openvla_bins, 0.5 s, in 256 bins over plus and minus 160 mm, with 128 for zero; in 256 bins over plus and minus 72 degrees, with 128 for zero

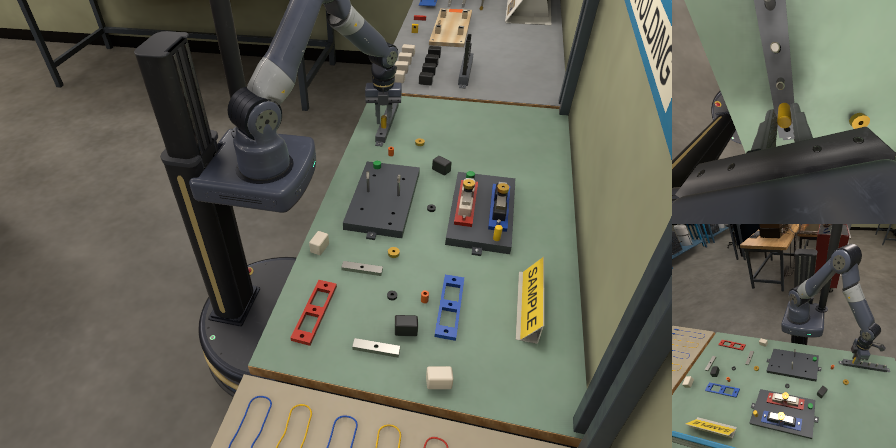R 155 -338 1728, 6 74 67, 99 2 -12, 22. Base. Camera 1816, -6 -74 -67

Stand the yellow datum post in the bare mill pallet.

127 121 120 128 128 128 21 128 128 128
